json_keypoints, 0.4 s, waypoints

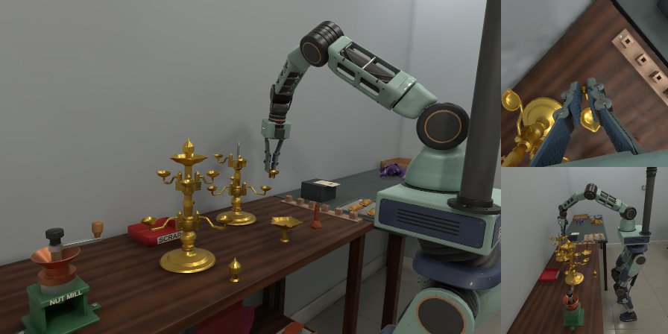R 652 -134 170, 18 -7 -98, -47 -88 -2, 11. Base. Camera -218 913 413, 67 -72 -18, -73 -69 3
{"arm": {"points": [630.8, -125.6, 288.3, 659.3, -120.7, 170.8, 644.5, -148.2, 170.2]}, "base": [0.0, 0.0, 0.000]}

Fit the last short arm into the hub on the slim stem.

{"arm": {"points": [631.2, -100.9, 324.6, 654.0, -88.5, 207.0, 653.5, -108.5, 206.5]}}
